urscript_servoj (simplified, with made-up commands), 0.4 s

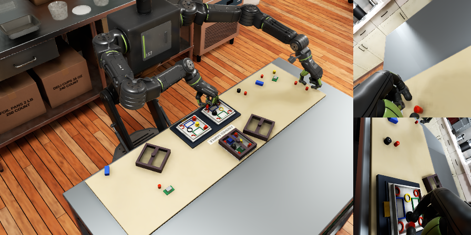R joints 91 19 -101 122 -135 72 -122, 399 40 55, 21 -18 -96, 64 77 0, 2, tips 17 34 106, 18 57 108, 6 45 64, -10 43 57, -22 42 52. L joints 71 63 -73 64 74 -49 13, 593 522 30, 0 0 -100, -98 -18 0, 12, tips 18 -28 106, 17 -66 108, 6 -43 74, -10 -40 66, -21 -39 60. Torso joints 440. Base. Camera 1146 -780 1122, -53 45 -72, 65 76 0
right: servoj([1.5876, 0.3255, -1.7667, 2.1231, -2.3614, 1.2517, -2.1310])
right: rq_move(250)
right: set_thumb([0.017, 0.034, 0.106])
right: set_index([0.018, 0.057, 0.108])
right: set_middle([0.006, 0.045, 0.064])
right: set_ring([-0.010, 0.043, 0.057])
right: set_little([-0.022, 0.042, 0.052])
left: servoj([1.2331, 1.1031, -1.2712, 1.1157, 1.2914, -0.8630, 0.2348])
left: rq_move(223)
left: set_thumb([0.018, -0.028, 0.106])
left: set_index([0.017, -0.066, 0.108])
left: set_middle([0.006, -0.043, 0.074])
left: set_ring([-0.010, -0.040, 0.066])
left: set_little([-0.021, -0.039, 0.060])
set_torso([0.440])
set_base([0.000, 0.000, 0.0000])

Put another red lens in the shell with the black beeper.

right: servoj([1.5859, 0.3290, -1.7690, 2.1228, -2.3641, 1.2483, -2.1329])
right: rq_move(255)
right: set_thumb([0.017, 0.038, 0.105])
right: set_index([0.019, 0.053, 0.106])
right: set_middle([0.006, 0.045, 0.065])
right: set_ring([-0.010, 0.042, 0.057])
right: set_little([-0.021, 0.042, 0.052])
left: servoj([1.2338, 1.1032, -1.2718, 1.1244, 1.2852, -0.8653, 0.2450])
left: rq_move(222)
left: set_index([0.018, -0.066, 0.108])
left: set_middle([0.006, -0.044, 0.074])
set_base([0.000, 0.000, 0.0001])
